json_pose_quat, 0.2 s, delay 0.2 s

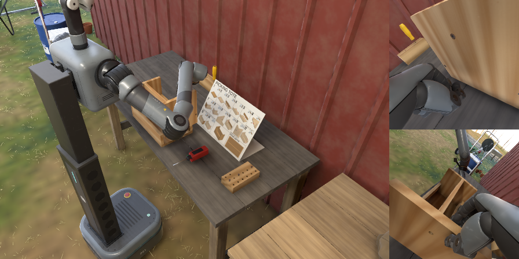R 437 -197 1095, -3 0 -100, 12 99 0, 11, tips 17 32 123, 25 59 125, 6 59 124, -14 58 120. L 475 280 858, -13 -15 -98, -77 64 0, 0, tips 38 -63 102, 25 -43 65, 6 -41 65, -13 -38 59. Base. Camera -481 -1200 2048, 53 54 -66, 70 -71 -1
{"right": {"position": [0.437, -0.197, 1.095], "rotation": [0.016, -0.062, -0.998, -0.001], "gripper": 0.011, "thumb": [0.017, 0.032, 0.123], "index": [0.025, 0.059, 0.125], "middle": [0.006, 0.059, 0.124], "ring": [-0.014, 0.058, 0.120]}, "left": {"position": [0.475, 0.280, 0.858], "rotation": [0.090, 0.420, -0.902, 0.041], "gripper": 0.000, "thumb": [0.038, -0.063, 0.102], "index": [0.025, -0.043, 0.065], "middle": [0.006, -0.041, 0.065], "ring": [-0.013, -0.038, 0.059]}, "base": [0.000, 0.000, 0.000]}

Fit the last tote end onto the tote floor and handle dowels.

{"right": {"position": [0.436, -0.197, 1.018], "gripper": 0.000, "thumb": [0.025, 0.080, 0.094], "index": [0.022, 0.026, 0.106], "middle": [0.006, 0.041, 0.115], "ring": [-0.014, 0.051, 0.118]}, "left": {"position": [0.472, 0.257, 0.785], "rotation": [0.112, 0.457, -0.881, 0.053], "gripper": 0.001, "thumb": [0.038, -0.064, 0.101], "index": [0.025, -0.042, 0.064], "middle": [0.006, -0.041, 0.064]}}
